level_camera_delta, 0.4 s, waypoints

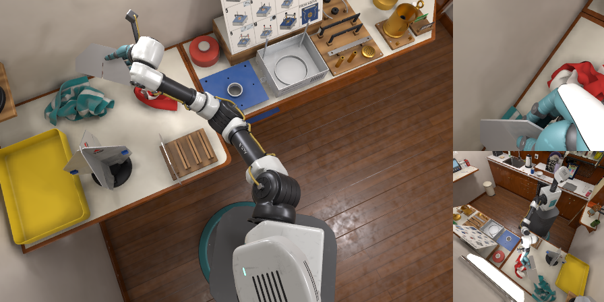R -377 844 562, -95 32 -4, 22 73 65, 0, tips 15 40 124, 22 53 126, 5 51 124, -12 50 121, -27 50 109. Base. Camera 1133, 0 96 28, 100 0 0

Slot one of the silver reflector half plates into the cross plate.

R445588446456470509500t503528486i497481491m500495498r501496498l500500500 B500500500
